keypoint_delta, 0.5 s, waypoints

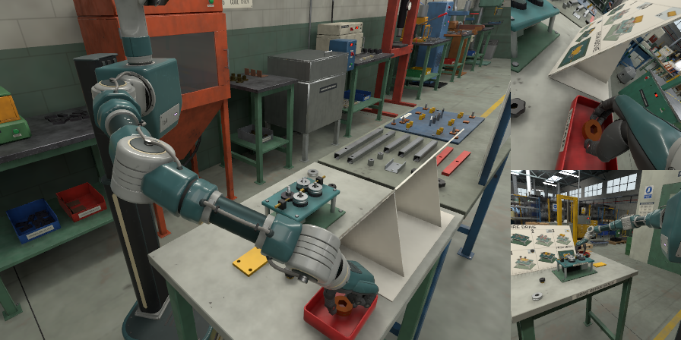R 163 537 435, -1 100 1, 88 0 48, 33, tips 16 22 124, 24 69 125, 6 69 125, -10 42 56, -22 42 51. Base. Camera 566, -1 46 89, 100 3 0

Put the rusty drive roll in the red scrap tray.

R500511500513499508488499494t501516496i499490498m500492497r501499500l501499500 B500500500
